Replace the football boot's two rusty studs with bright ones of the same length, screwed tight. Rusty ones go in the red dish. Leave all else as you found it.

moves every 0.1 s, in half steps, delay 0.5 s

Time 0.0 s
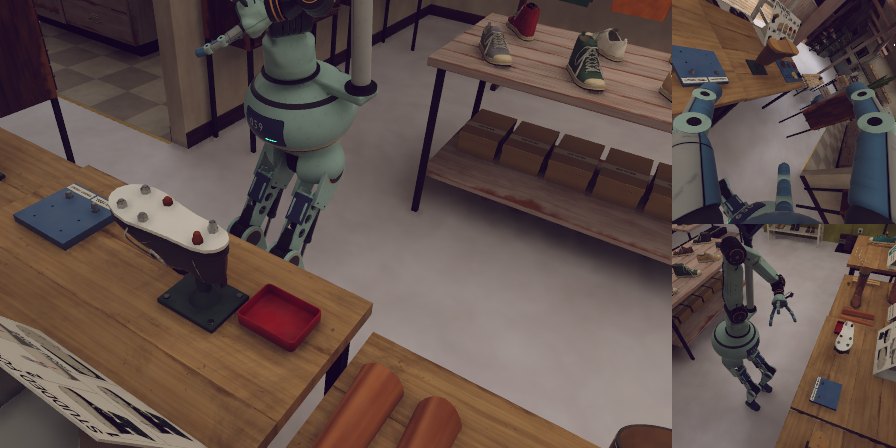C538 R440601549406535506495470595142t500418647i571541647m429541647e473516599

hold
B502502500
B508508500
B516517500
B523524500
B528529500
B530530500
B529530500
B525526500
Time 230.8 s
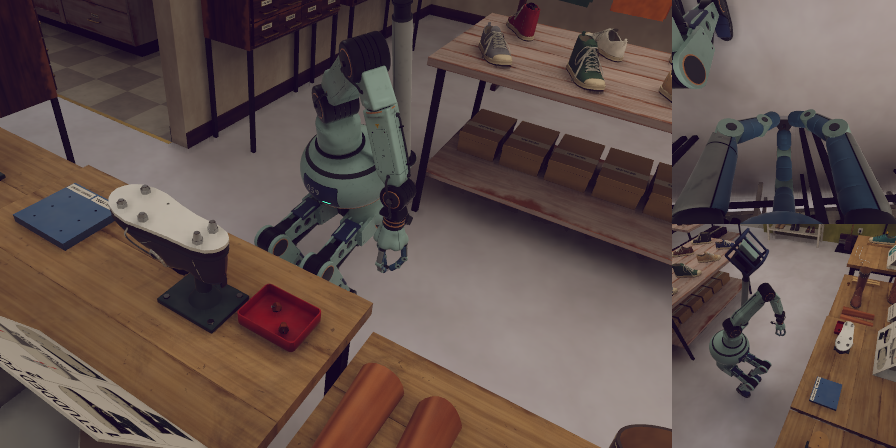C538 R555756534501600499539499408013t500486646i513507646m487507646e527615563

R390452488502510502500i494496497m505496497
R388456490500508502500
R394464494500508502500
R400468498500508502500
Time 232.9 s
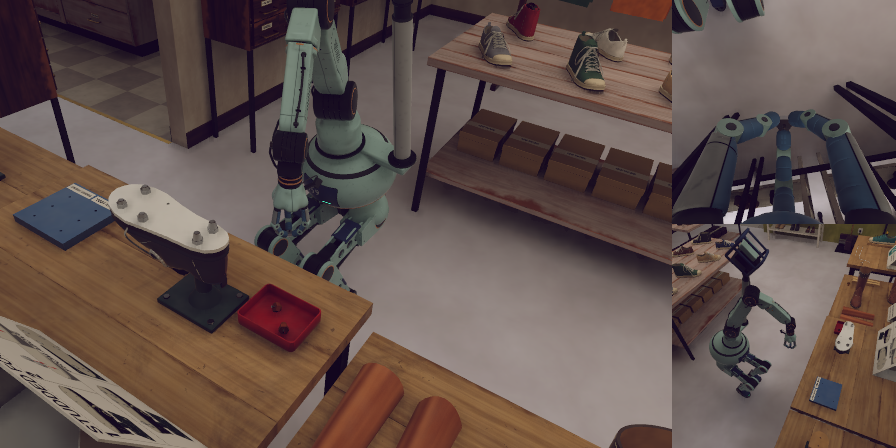C538 R488722526500600500520500402013t500486646i513507647m487507646e496597587

R500448500e508456506
R500456500e506458500
R500460500e506460498
R500458498e506460498
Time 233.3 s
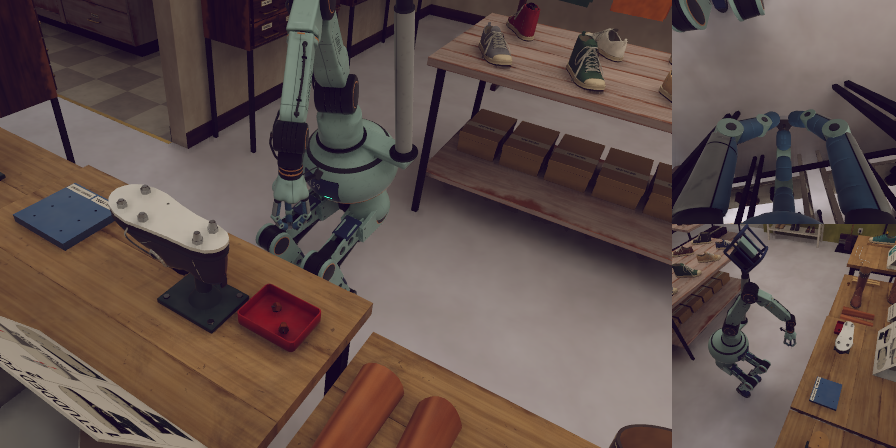C538 R488715526500600500520500402013t500486646i513507647m487507646e497591589

R500460500e504460498
R500460500e504460498
R500460498e504460498
R500462498e504460498
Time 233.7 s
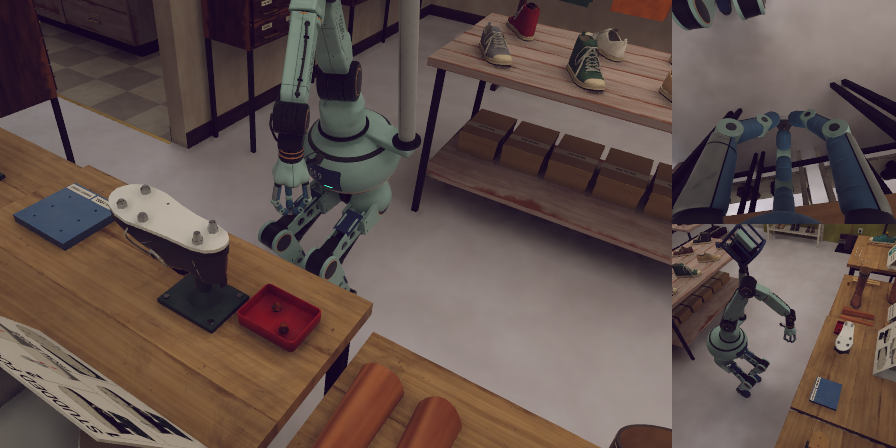C538 R488703526500600500520500402013t500486646i513507647m487507646e498581590

R500462500e502462498
R500460500e502460500
R500462500e502462498
R498460500e502462500
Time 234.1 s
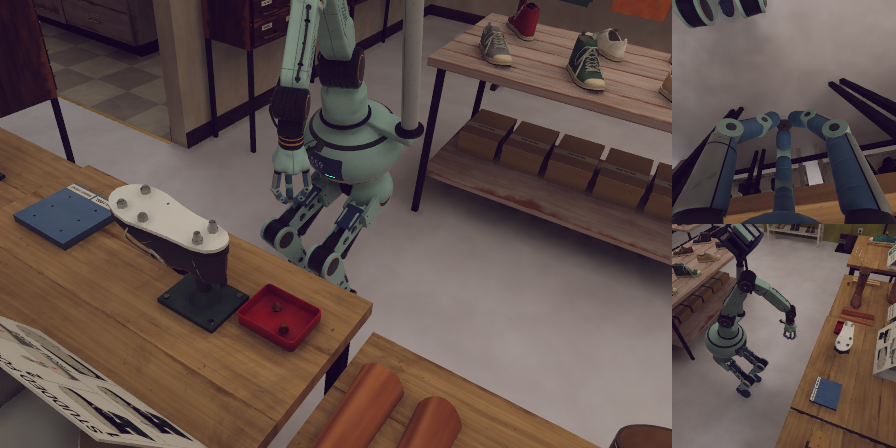C538 R488694526500600500520500402013t500486646i513507647m487507646e499572590

R498460500e502462500
R500464500e500464498
R500462498e502462498
R500460498e500460498
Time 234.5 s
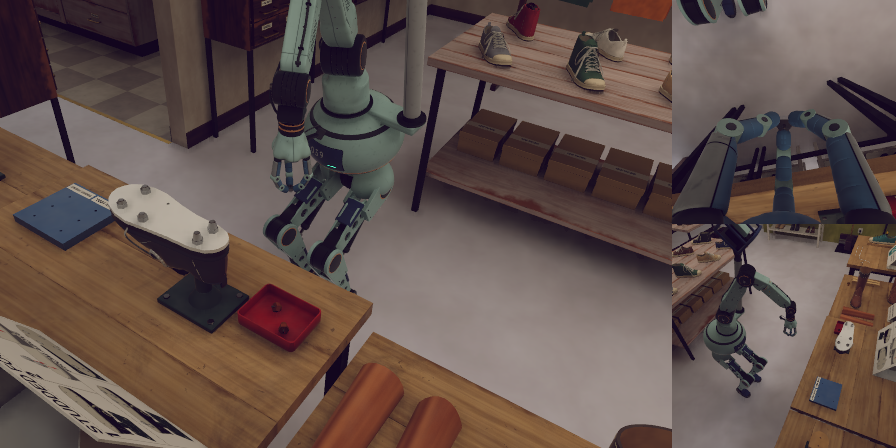C538 R488686526500600500520500402013t500486646i513507647m487507646e500564590

R500458500e500458500
R500458500e500458500
R498458500e500458500
R498460500e500458498
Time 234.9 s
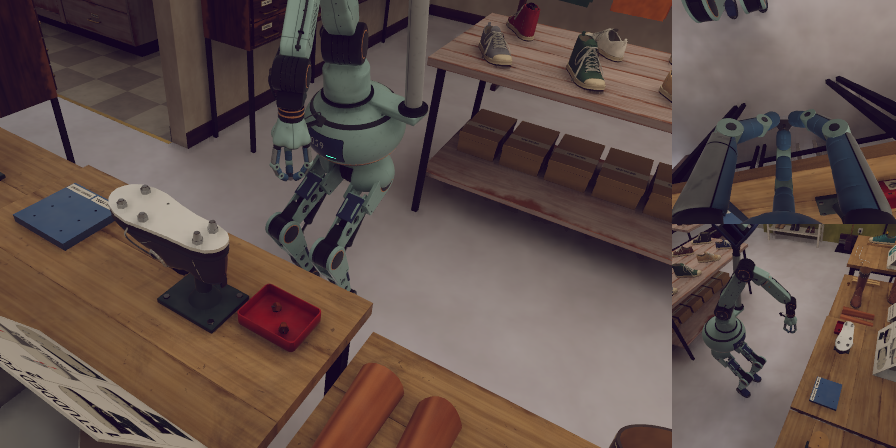C538 R488677526500600500520500402013t500486646i513507647m487507646e500556590

R500460500e500458496
R500458498e500456496
R500458498e500454494
R500466500e498456490
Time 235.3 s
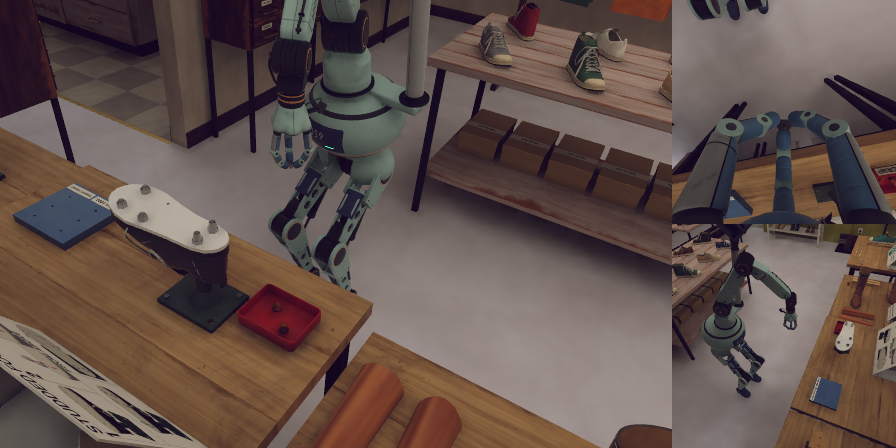C538 R488668526500600500520500402013t500486646i513507647m487507646e501547589

R500478502e499464486
R502488502e498478490
R502496502
R502500502
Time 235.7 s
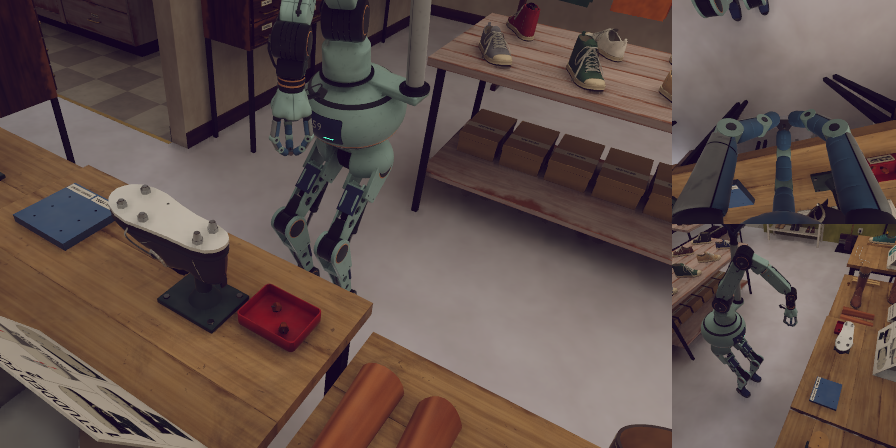C538 R487659526500600500520500402013t500486646i513507647m487507646e501537589

hold
hold
hold
Rm505497498 B501500500
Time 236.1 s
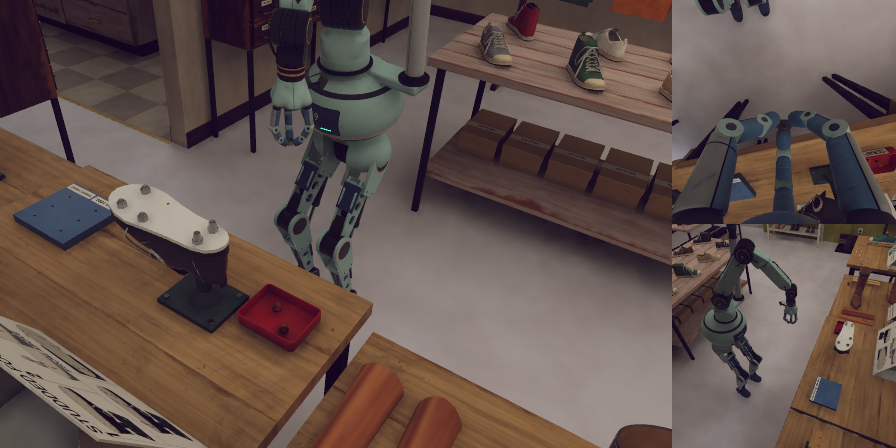C538 R487654526500600500520500402013t500486646i513507647m487507646e500529587

B507500500
B519500500
B532500500
B543500500
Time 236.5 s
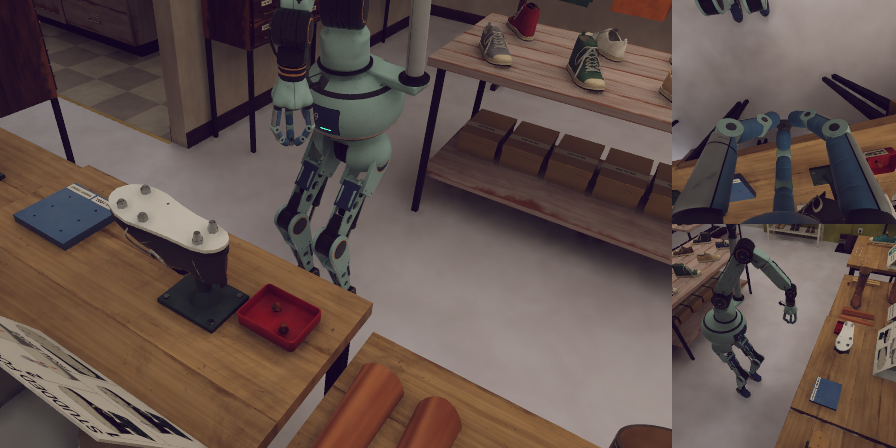C538 R488654526500600500520500402013t500486646i513507647m487507646e500530587

B552500500
B559500500
B563500500
B563500500
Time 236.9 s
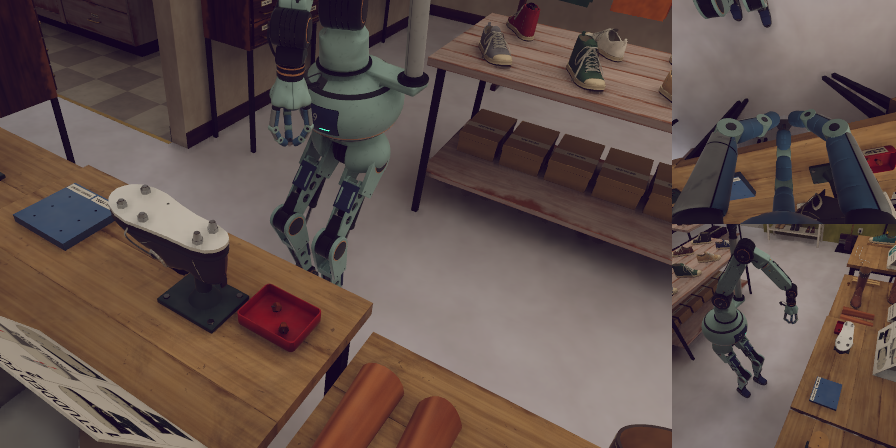C538 R486654524499600499520499402013t500486646i513507647m487507646e498529584

B561500500
B555500500
B546500500
B535500500
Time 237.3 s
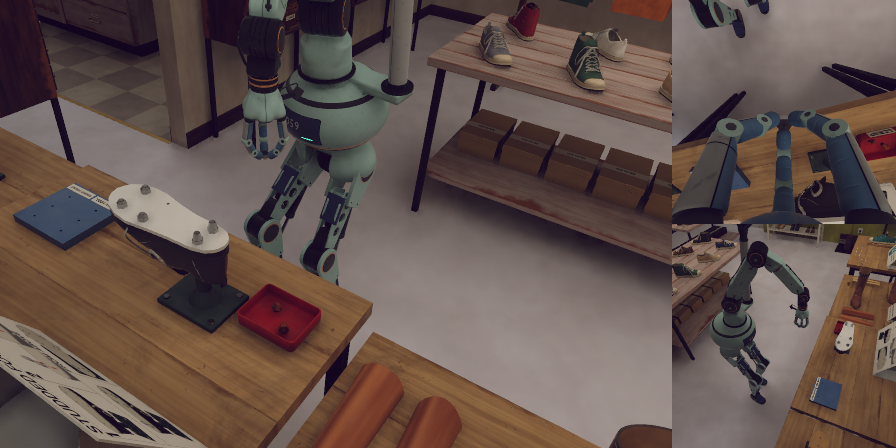C538 R472654507500600499520500402013t500486646i513507647m487507646e485529568

R504496504500502500500 B524500500
B511500500
hold
hold
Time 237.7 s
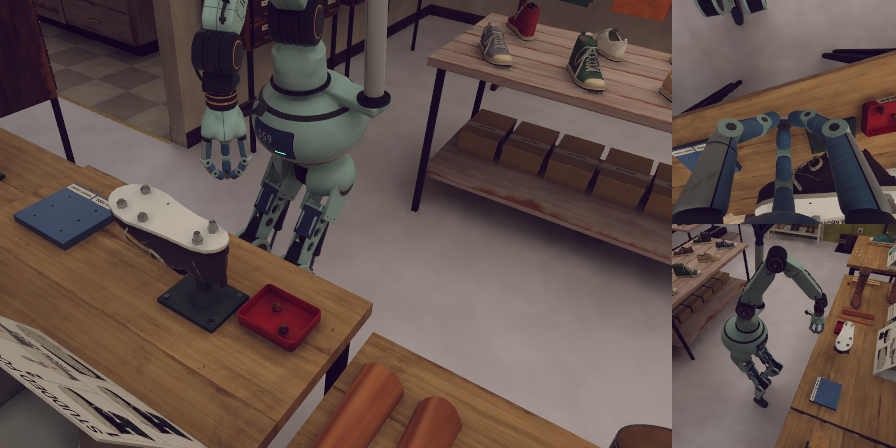C538 R455654486500600500520500402013t500486646i513507647m487507646e468529547

hold
hold
hold
hold
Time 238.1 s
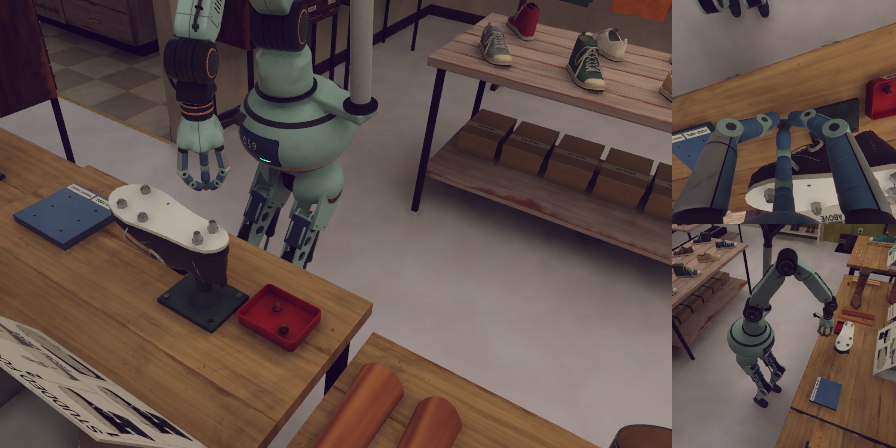C538 R448654477500600500519500402013t500486646i513507647m487507646e461530538

hold
R492500508
R479500515
R463502525
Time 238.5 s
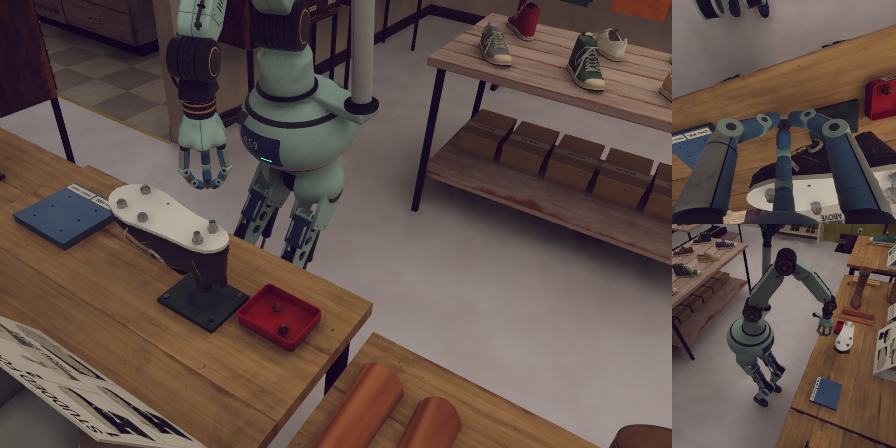C538 R449654478500600500519500402013t500486646i513507647m487507646e461529539

R451504534
R432504544502502500500
R416504551504502500500
R404508555506502502500
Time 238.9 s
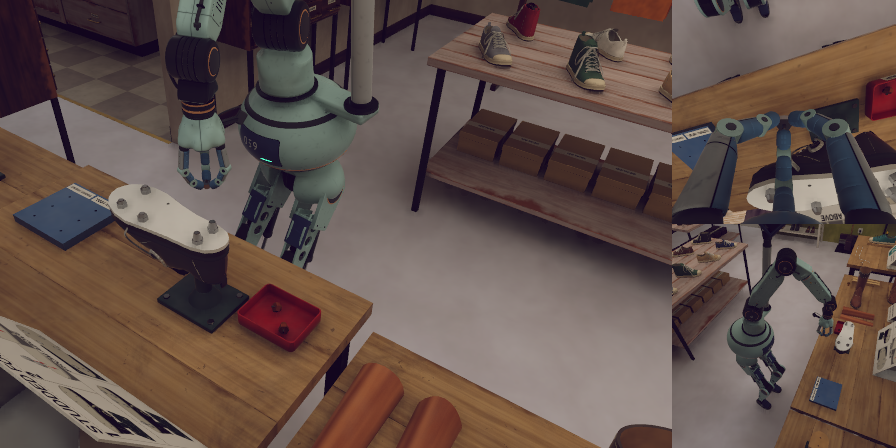C538 R448654478500600500519500402013t500486646i513507647m487507646e461529539

R394510554508500502500t500505498i495496497m505497497
R386512548512500504500i494495497m506496497
R384514540514502505500t500506498m506496496
R381516528518502505500i494496497
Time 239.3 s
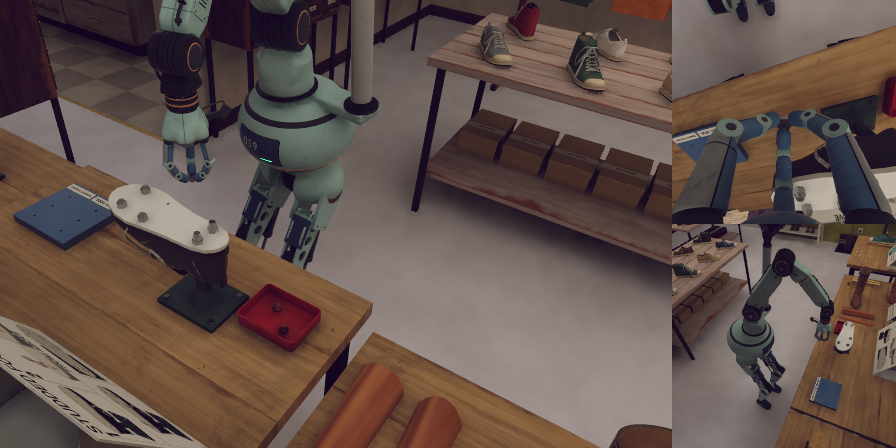C538 R437655486500600500518500402013t500486646i513507647m487507646e457528542

R379520518524500507500
R380526506528500507500
R384530494532502509500
R395536482536502509500
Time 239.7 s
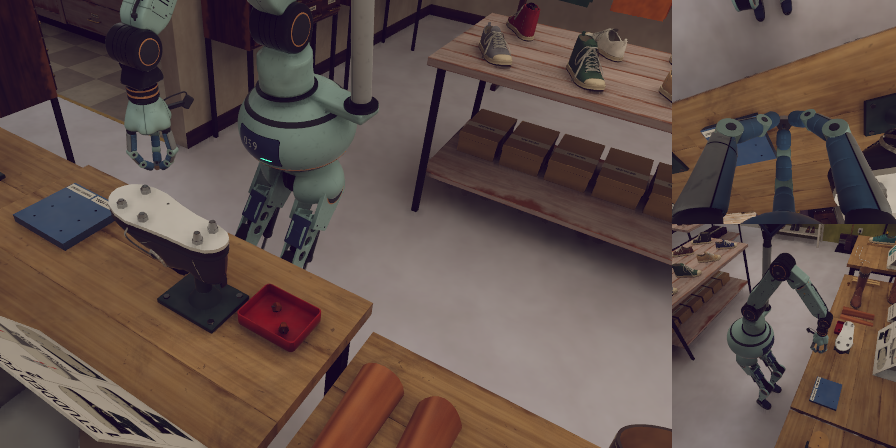C538 R415657498500600506518506402013t500486646i513507647m487507646e448530544

R407542471540500509500
R431548459542498510500
R454554452540498511500
R473556459532498509500
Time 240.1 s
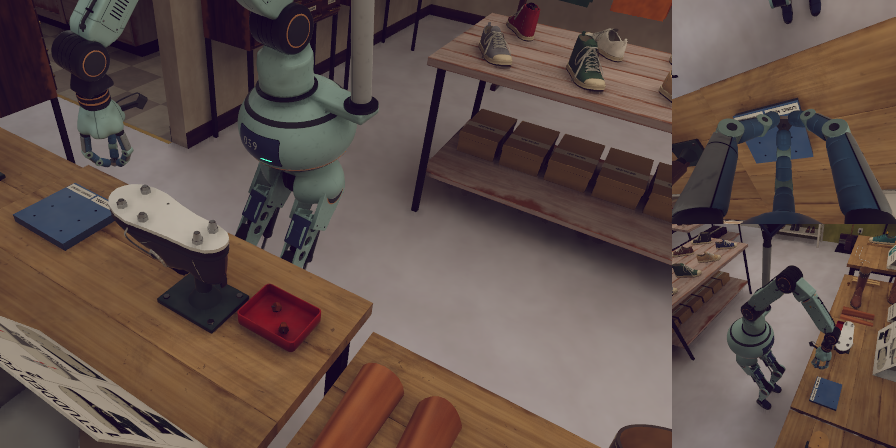C538 R389661503497598521517522404013t500486647i513507647m487507645e435541538

R485554471522498507500
R493546484512498504500
R496538490506498502500
R498526496t500504498i496497498m503498499
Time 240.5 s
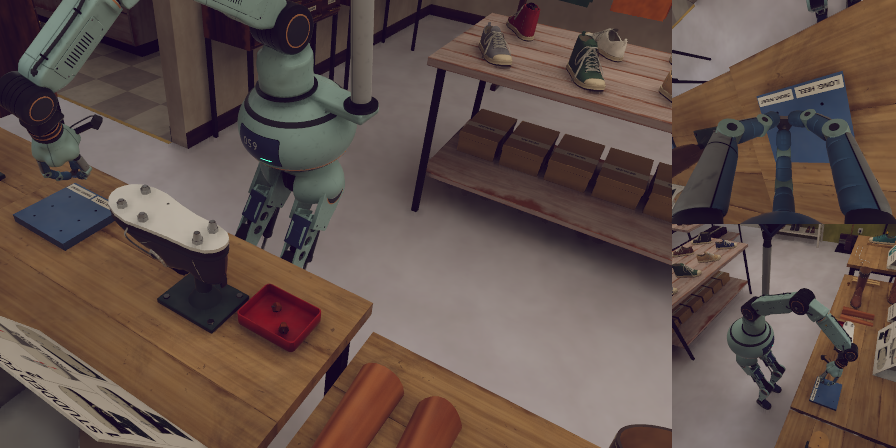C538 R369669499494588548515548414013t500486647i513507647m487507645e422566523

R500518498500500502500
R500508498
hold
hold
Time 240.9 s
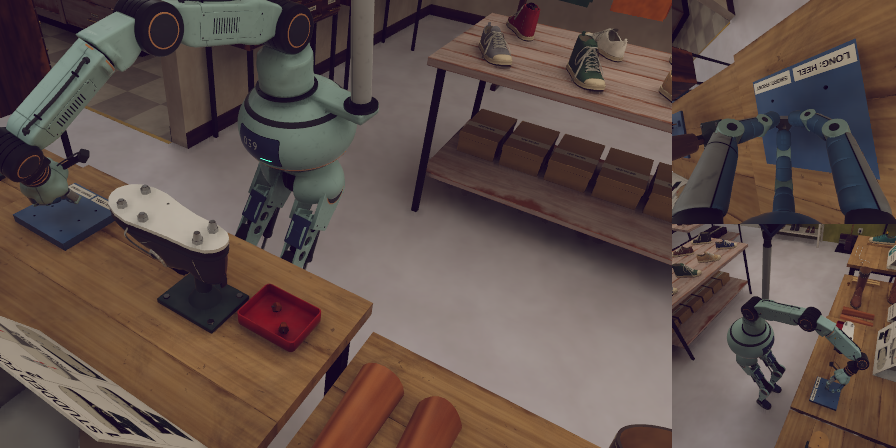C538 R365680493490577562513563424013t500486647i513507647m487507645e420591514

hold
hold
R500504500
R500506500
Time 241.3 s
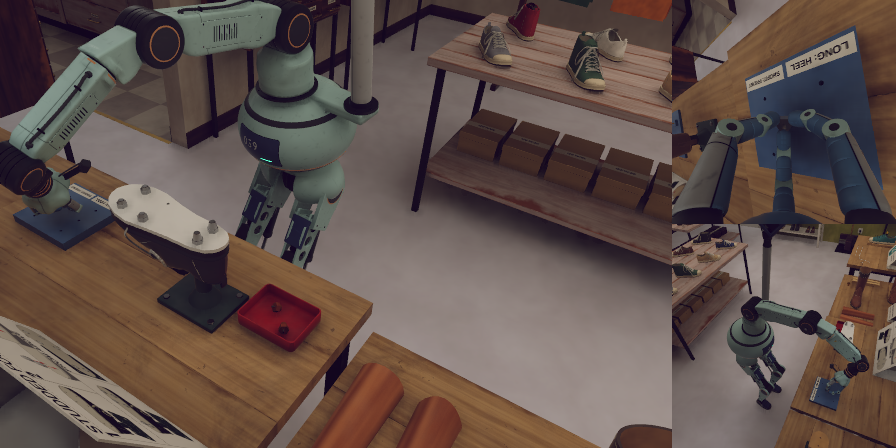C538 R365684493489577563513564424013t500486647i513507647m487507646e420596513

R500508500
R500506500
R500506500
R500504500
R500504500
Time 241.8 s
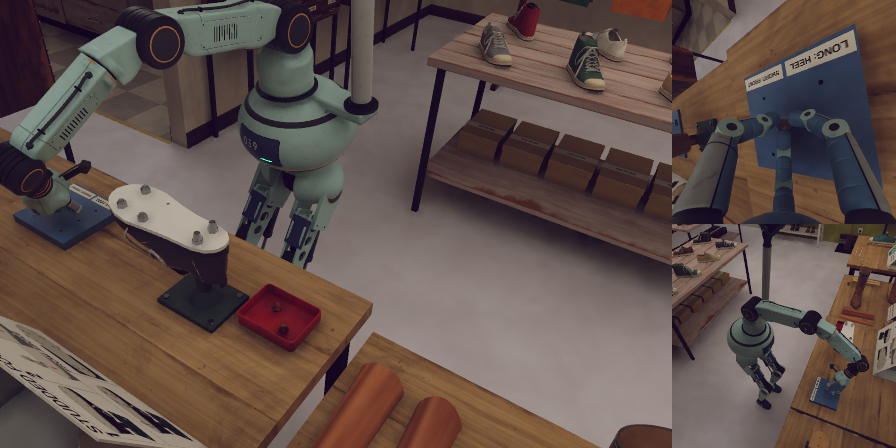C538 R365685493489577563513564424013t500486647i513507647m487507646e420596513

R500504500
hold
R500502500
hold
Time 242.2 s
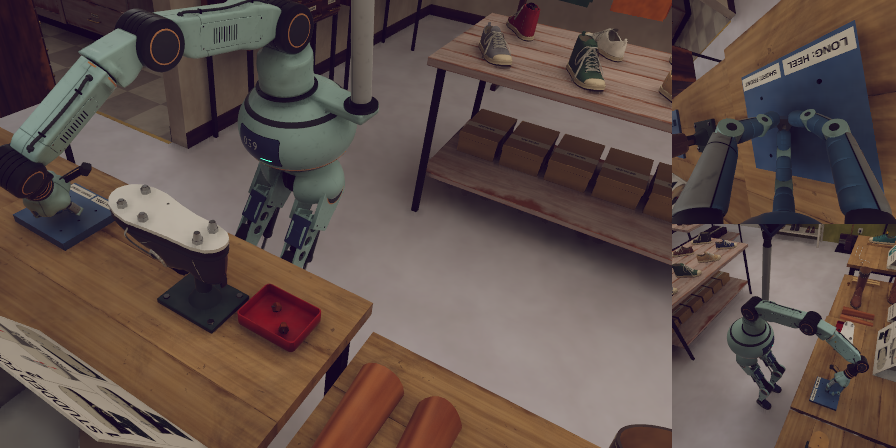C538 R365686493489577563513564424013t500486647i513507647m487507646e420597513

hold
hold
hold
hold
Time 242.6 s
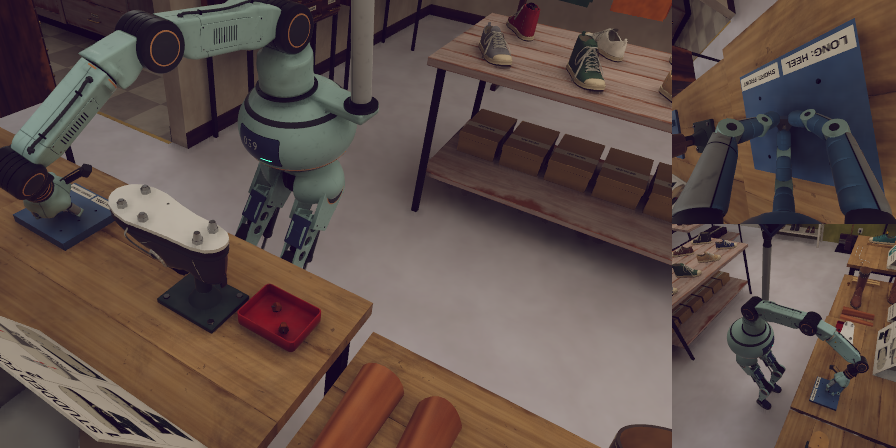C538 R365687493489577563513564424013t500486647i513507647m487507646e420597513

R500502500
hold
R500502500
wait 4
Rt500506497i494497497m505497498
Rt500505498i495498498m504497498
Rt500502499i498499499m501499499
Rt500499500i501501500m499501500
Rt500496500i503502500m497502500
Rt500495500i505503500m495503500
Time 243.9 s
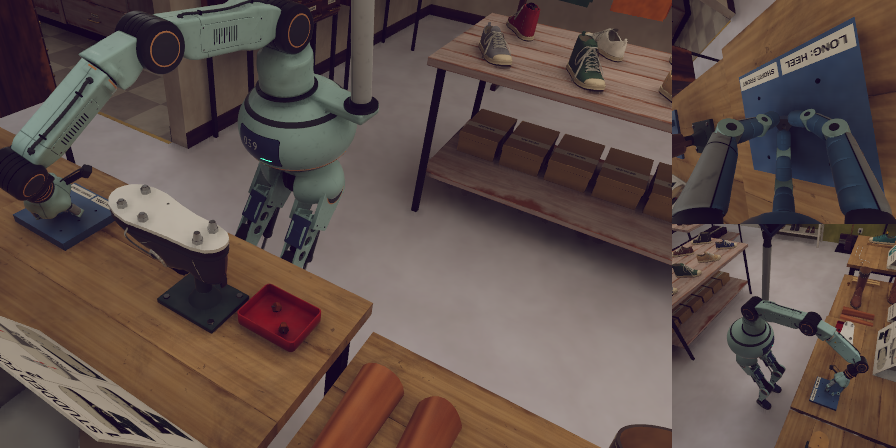C538 R365687493489577563513564424013t500485647i513506647m487507646e420598513

Rt500494500i506504501m494504501
Rt500497500i506504501m494505501
Ri505505501m494505502
Rm495505502
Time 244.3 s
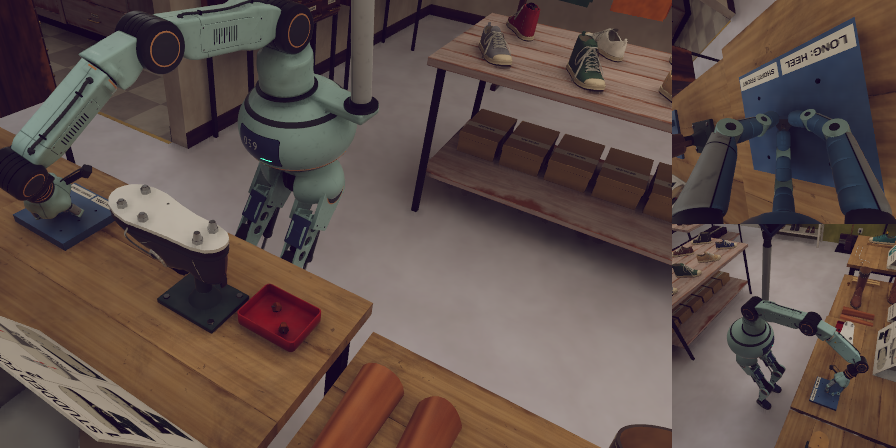C538 R365687493489577563513564424015t500484647i513507646m486507646e420598513

Ri504505501m495505502
Rm495505502
Ri503505502m495506502
hold
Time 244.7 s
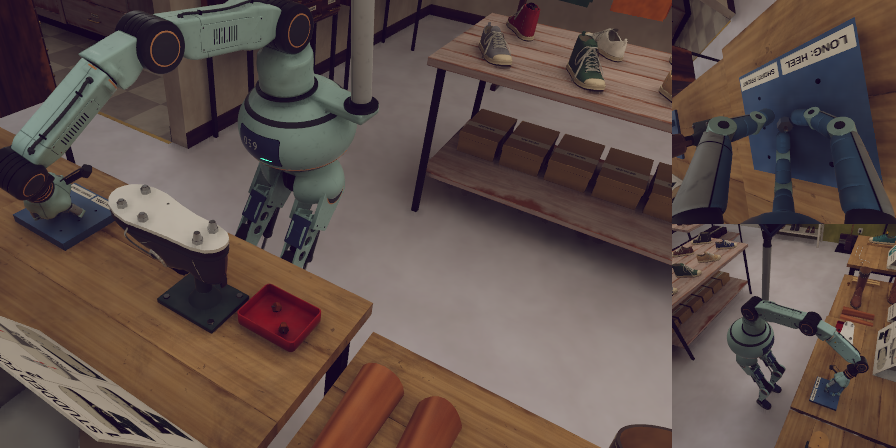C538 R365687493489577563513564424024t500479647i517508646m483509645e420598513

Rm495506503
R500500496
R500494492m496506503
R503484484i501504502m497506502
R503474480498500500500i500501501
R502472488482500495500i498498500m503498500
R500474502466500493500t500494500i503500499m498499499
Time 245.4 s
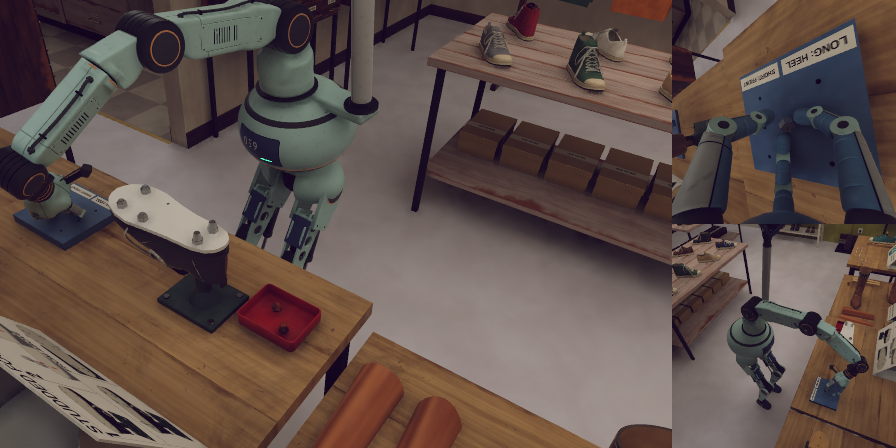C538 R365687493489577563512564424027t500479647i519510646m481510646e420598513

R499476516452500490500t500493500
R497480520446500490500i504501499m497500499
R497480522448502490500m499500499
R497486520454500490500
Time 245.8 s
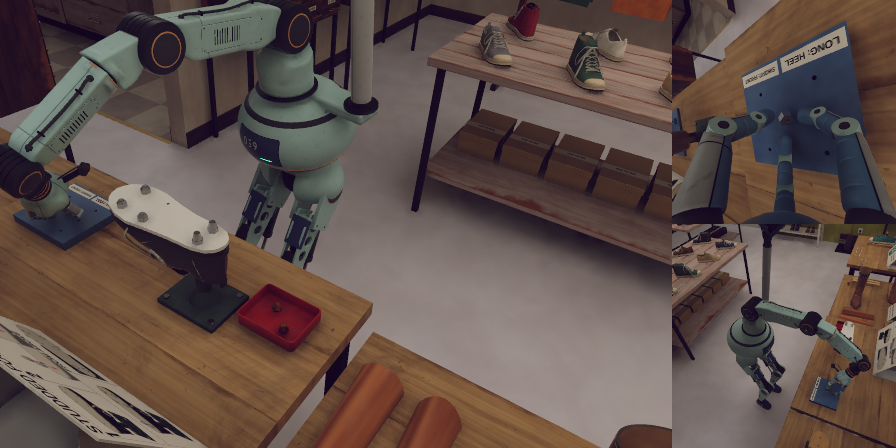C538 R365684490489577563512564424033t500479647i521514648m477516648e420598513

R497490516460500493500
R497492514468500493500
R498494510478500495500
R498496506486500497500
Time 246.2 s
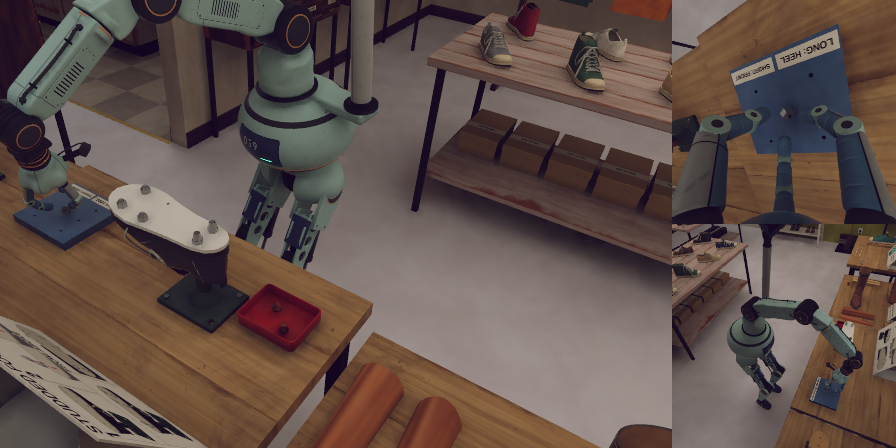C538 R365679491494593535516536408039t500473647i523514647m476514647e419573522

hold
hold
hold
hold
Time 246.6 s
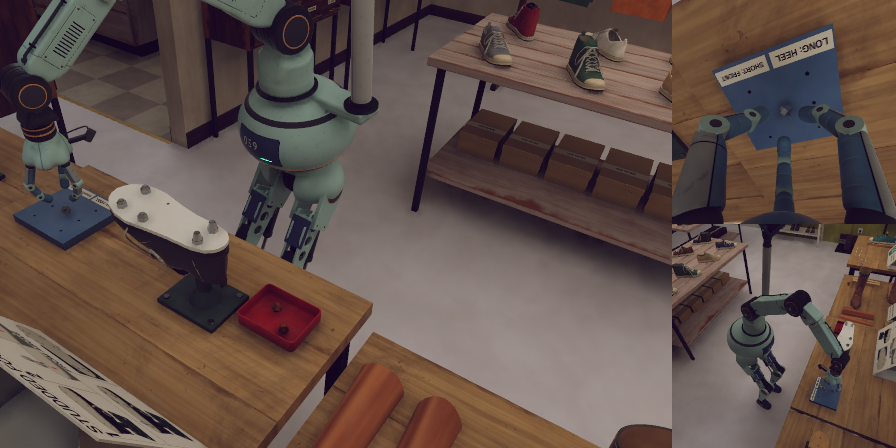C538 R365677494499600506517507402040t500472647i524514647m476514647e418559533

hold
R506504504
R514510510
R521516515498500498500
R523520517
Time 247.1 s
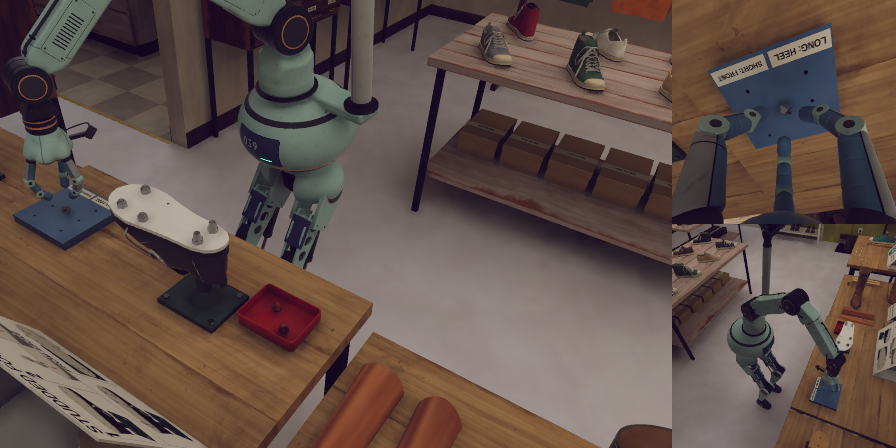C538 R365676494500600500517500401040t500472647i524514647m476514647e418557535

R516522513
R508522506
R504518502
R500512500
hold
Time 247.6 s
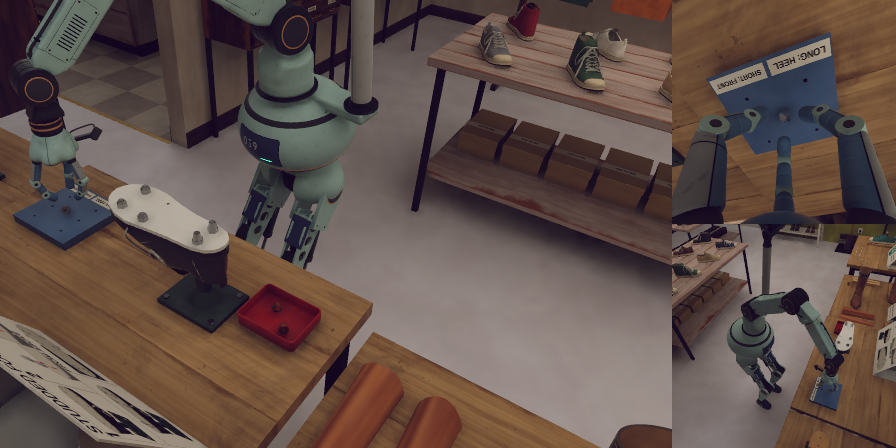C538 R367678496500600500517500401040t500472647i524514647m476514647e418556536

hold
Rm499500501
hold
Rm498500501
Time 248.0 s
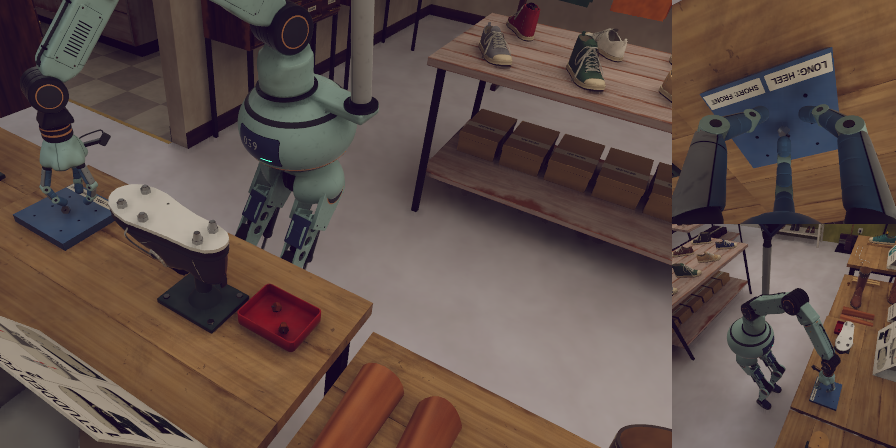C538 R370683498501600500517500401040t500472647i524514647m476514647e418557535

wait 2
R502504498
R502502496m497501501
R500502496
R500504496
R500504496
R500504496
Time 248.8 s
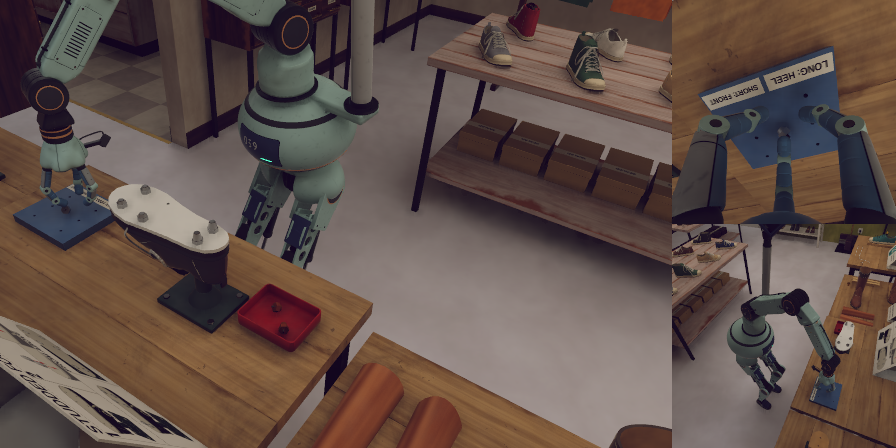C538 R370683498500600499517499401039t500472647i524514647m477514646e418557535

R500504496
R502504496m497500501
R502502496m498500501
R500502496
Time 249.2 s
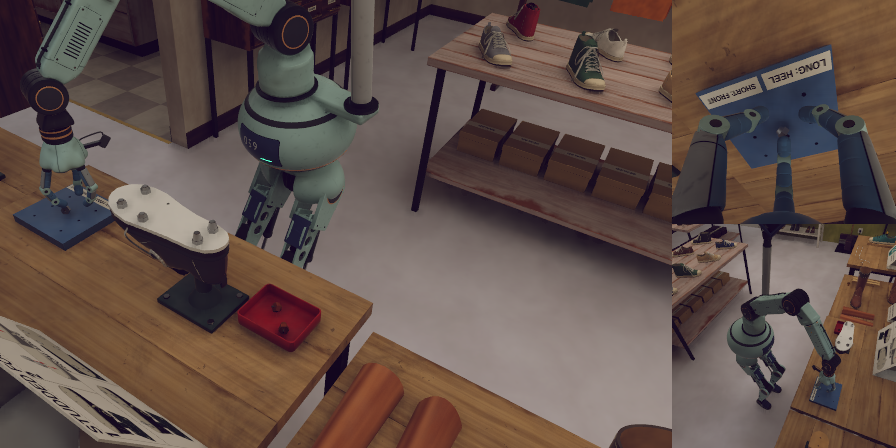C538 R370683497500600499517499401040t500472647i524514647m476514646e418558535

R500502494m499501501
R500504494
R500504494m499503501
hold
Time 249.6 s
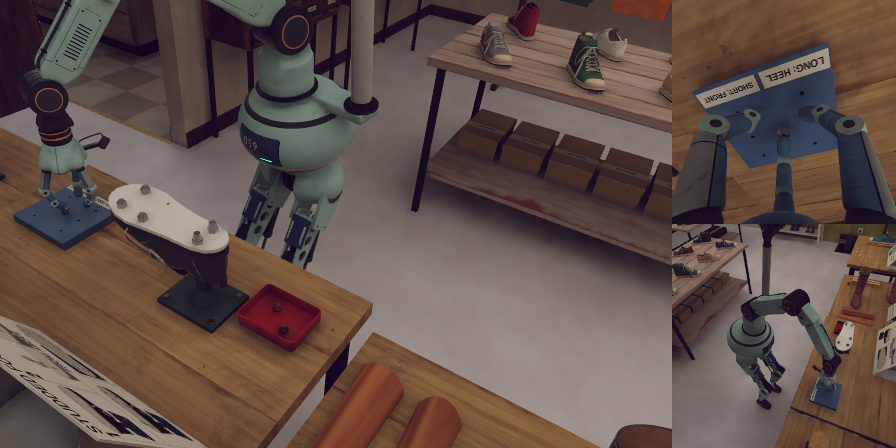C538 R370683496500600499517499401040t500472647i524514647m476514647e418558534

R502504494m498505501
R502504494
R502504496m498506502
R502504496m498506502
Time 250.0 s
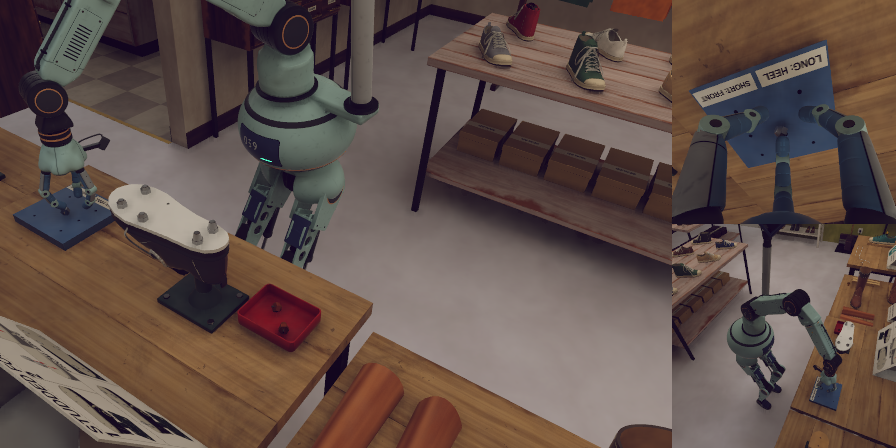C538 R370684495500600499517499401039t500472647i524514647m476511646e418559534

R502506496
R500506496
R500504496m499499501
Rm500498500
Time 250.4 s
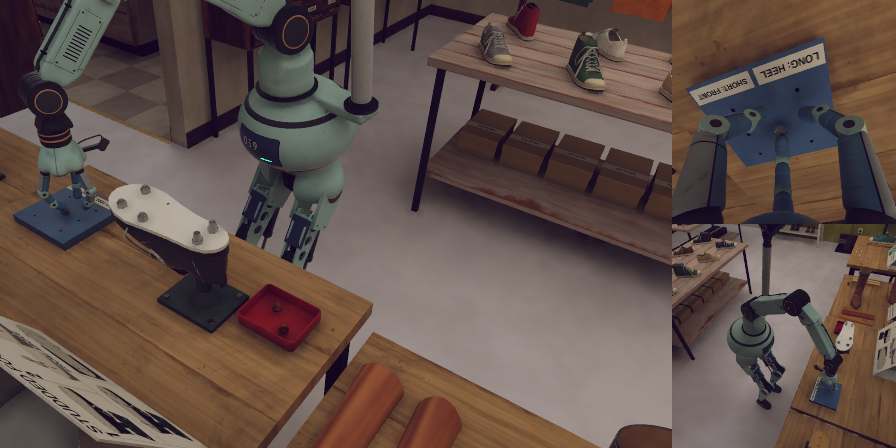C538 R370683494500600499517499401039t500472647i524514647m476512646e418559534

R500502496m501497499
R500502496m502497499
hold
hold
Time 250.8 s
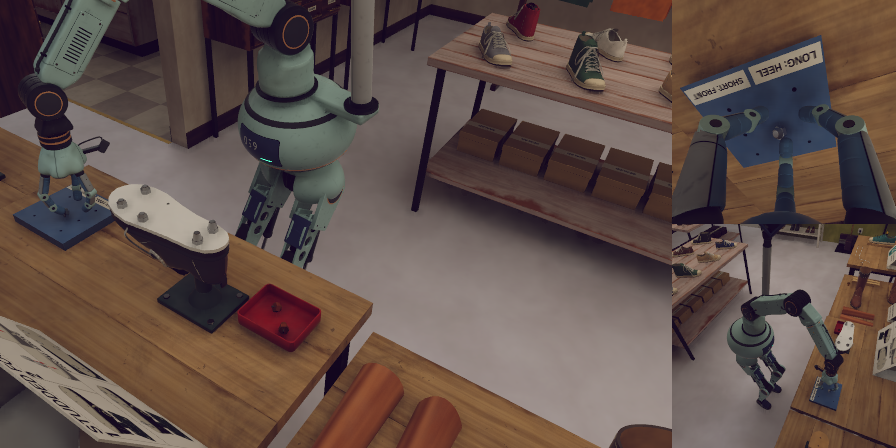C538 R370684493500600499517499401042t500472647i524514647m475518647e418560533

hold
hold
R500494500
R498488498
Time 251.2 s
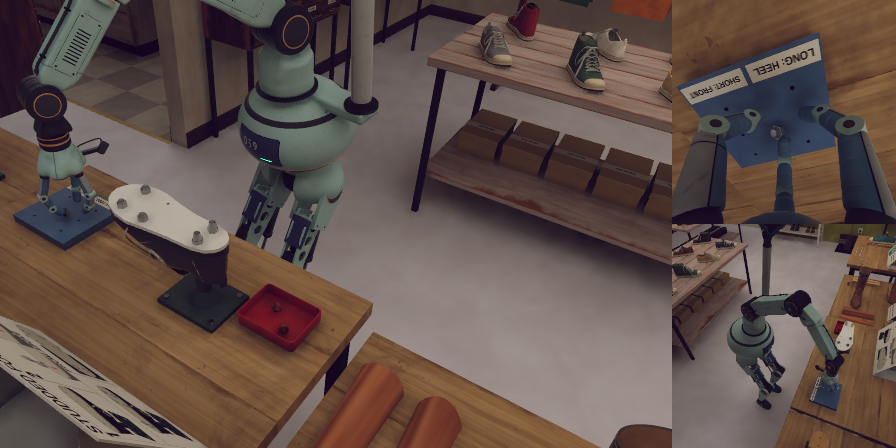C538 R370684493501600500517499401041t500472647i524514647m475515647e418560532

R490482496
R480478493
R476476493
R476478493
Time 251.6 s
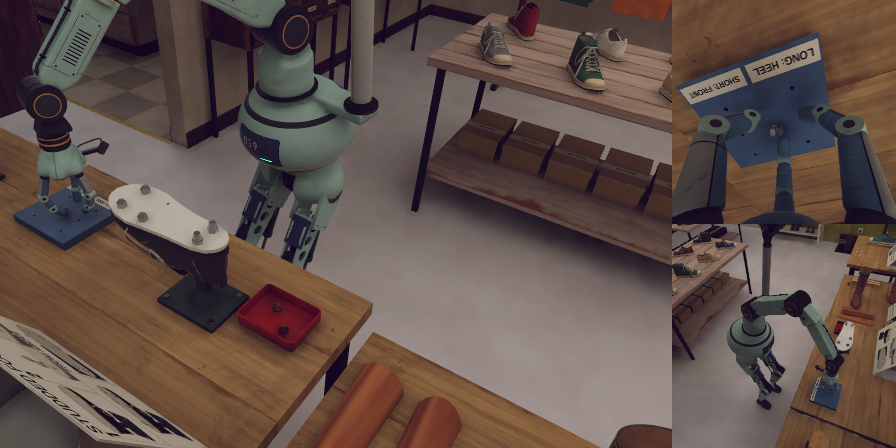C538 R370684493501600500517499401040t500472647i524514647m476514647e418560532

R484482495
R494486496
R498492498
hold
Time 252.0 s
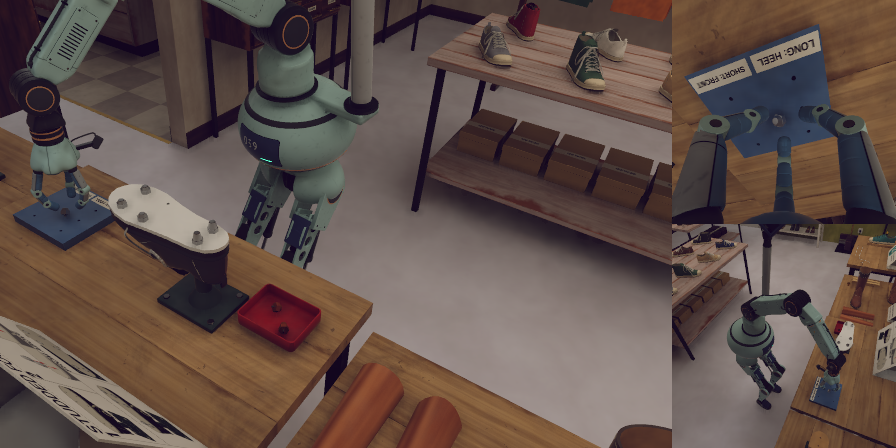C538 R367680492501600500517499401040t500472647i524514647m476514647e418559533

R500500500
hold
hold
R500504502500506500500t500503499i497498499m503498499
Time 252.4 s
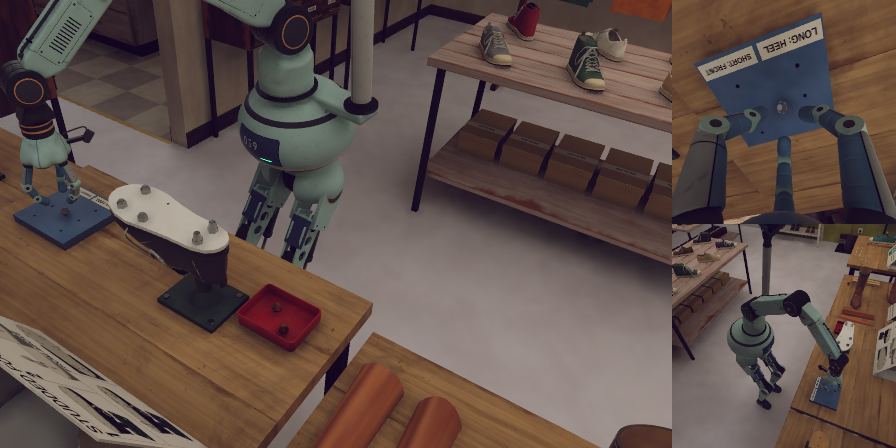C538 R365677491501600500517500401040t500472647i524514647m476514647e418559534

R500508504500510502500t500506498i493496497m508495497
R500524504502508502500t500502499i498499499m502498499
R502536502t500504499i495497498m505497498
R502540502500502500500t500499501i501500501m500500501
R500532500t500503499i496498499m504498499
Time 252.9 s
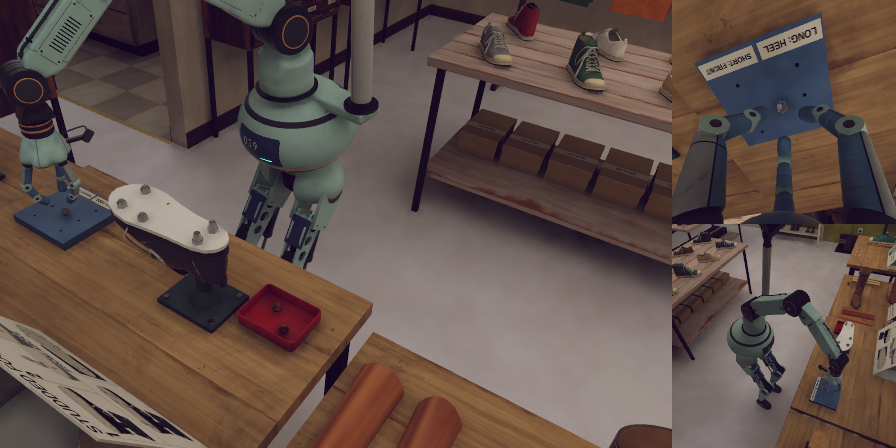C538 R365676491501600500516499401040t500472647i524514647m476514647e418559534

R500524500t500498501i503502502m497502502
R500516500t500499501
hold
hold
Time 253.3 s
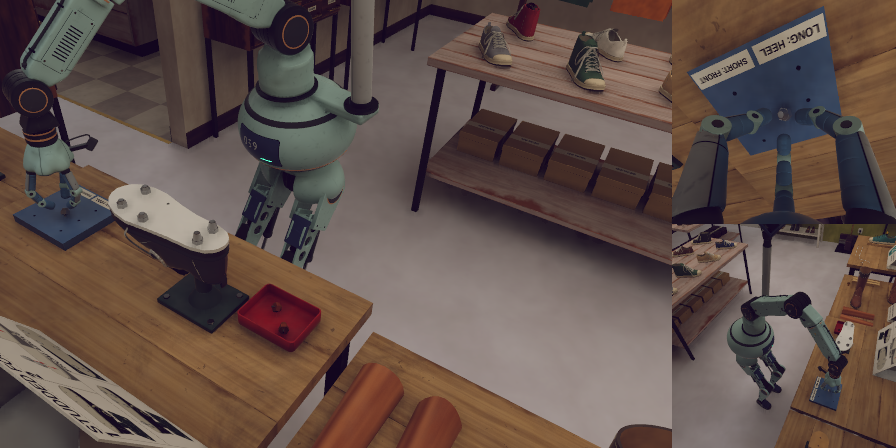C538 R365682491500600500512500401029t500476645i519511645m481511645e417561533

R500500500
hold
hold
Rt500505500i496498500m505497500
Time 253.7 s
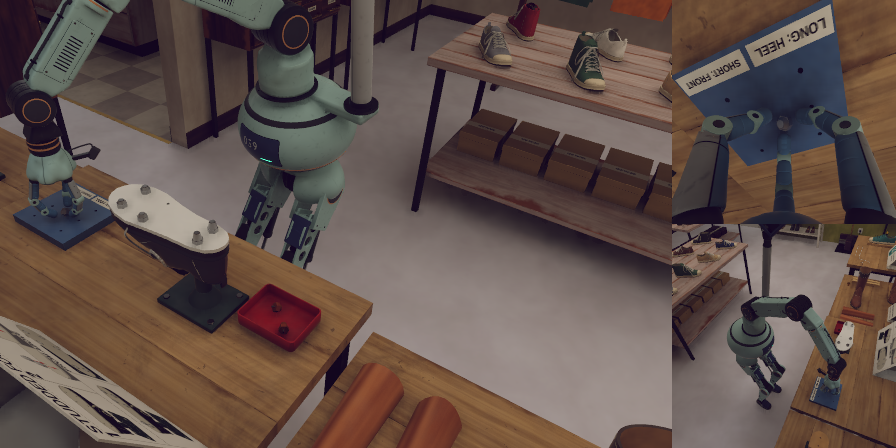C538 R365687491500600500511500401032t500475646i521512646m480512647e415565532

hold
Rt500505500i496497500m505497500
Rt500505500i496497500m505497500
Rt500505500i496497500m505497500
Rt500505500i495498500m505497500
Rt500505500i495498500m505497500
Rt500501500i498499500m501499499
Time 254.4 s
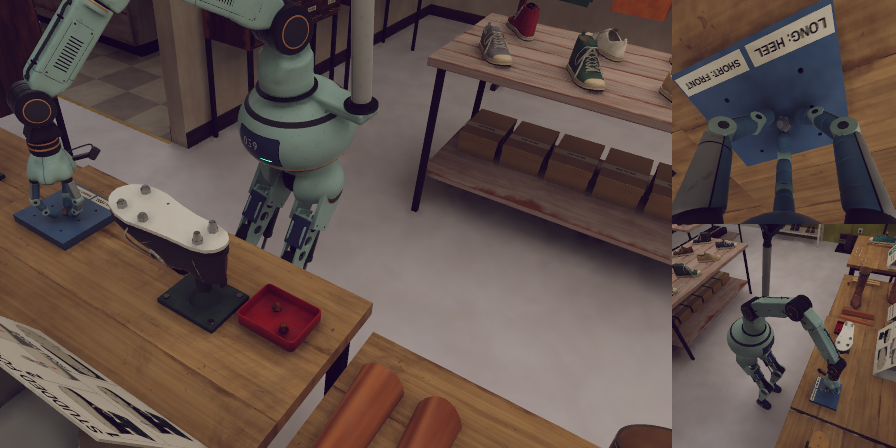C538 R365687491500600500511500401026t500480647i519511647m482510647e415565532

Rt500503498i496497497m505497497
Rt500506496i491495495m510494494
hold
Rm509495495
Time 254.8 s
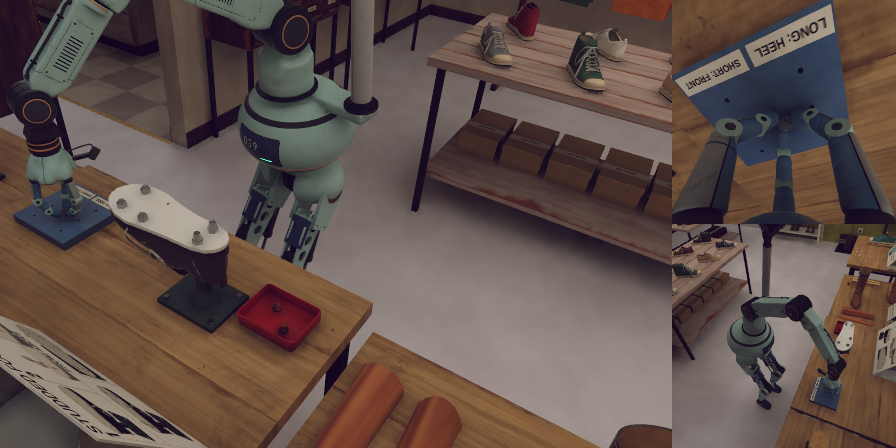C538 R365687491500600500511500401016t500485647i515508647m487508647e415565532

Rt500505498
hold
hold
R500492500
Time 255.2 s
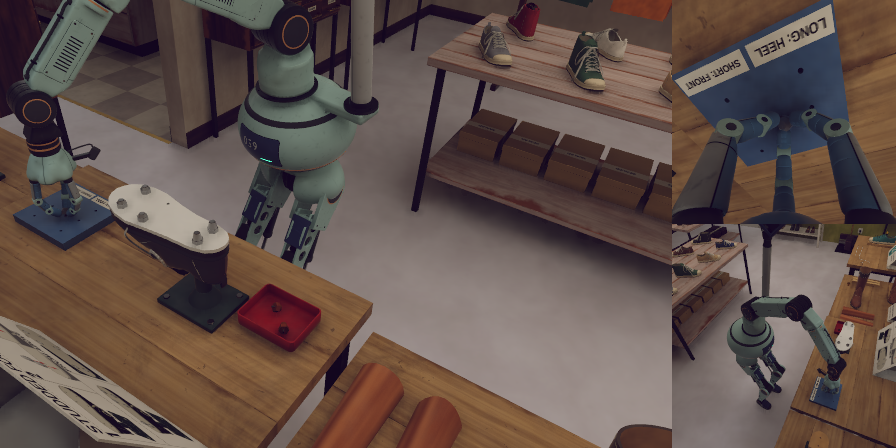C538 R365687491500600500511500401013t500486646i514508646m488507647e415565532

R502484498502500500500
R510474494508500500500
R520468491516500503500
R531478485522500503500
